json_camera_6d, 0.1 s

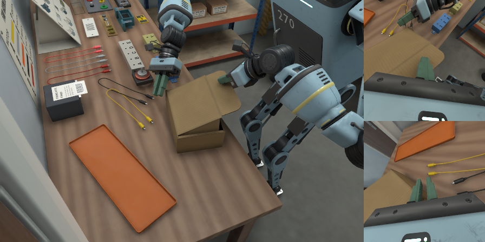R -83 -100 974, -25 96 -14, -79 -12 60, 12. L 131 -134 902, -57 14 81, 63 -55 54, 0. Base. Camera 729, 2 -68 -73
{"right": {"position": [-0.083, -0.100, 0.974], "rotation": [-0.556, -0.257, -0.790, -0.793, -0.118, 0.597], "gripper": 0.012}, "left": {"position": [0.131, -0.134, 0.902], "rotation": [-0.523, -0.821, -0.229, 0.635, -0.555, 0.538], "gripper": 0.000}, "base": [0.000, 0.000, 0.000]}

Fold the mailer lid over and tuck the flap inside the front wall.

{"right": {"position": [-0.077, -0.095, 0.976], "rotation": [-0.555, -0.262, -0.790, -0.796, -0.109, 0.595], "gripper": 0.012}, "left": {"position": [0.140, -0.116, 0.924], "rotation": [-0.524, -0.821, -0.227, 0.634, -0.554, 0.539], "gripper": 0.000}, "base": [0.000, 0.000, 0.000]}
